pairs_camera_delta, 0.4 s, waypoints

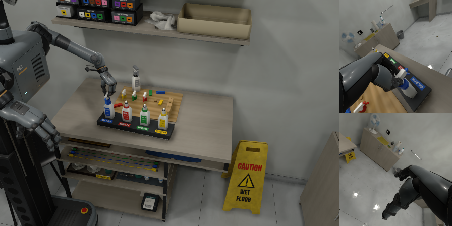R -390 73 870, -4 79 61, 99 13 -11, 96, tips 17 -13 122, 29 106 123, 6 107 125, -18 107 121. L -378 -115 1801, -12 86 49, -83 -36 42, 7, tips 22 -32 124, 25 -59 125, 6 -51 124, -14 -43 56. Base. Camera 2051, 4 -79 -61

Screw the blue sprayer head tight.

R: position x=+0 y=+0 z=+0 | L: position x=+0 y=+0 z=-1 rotation rx=-0.4 ry=+7.6 rz=+5.9 grip=-7 thumb thumb_x=-4 thumb_y=-40 thumb_z=-21 index index_x=-2 index_y=+23 index_z=-11 middle middle_x=+0 middle_y=+13 middle_z=-8 ring ring_x=+0 ring_y=+0 ring_z=+0 | base forward=+0 left=+0 turn_left=+0.0
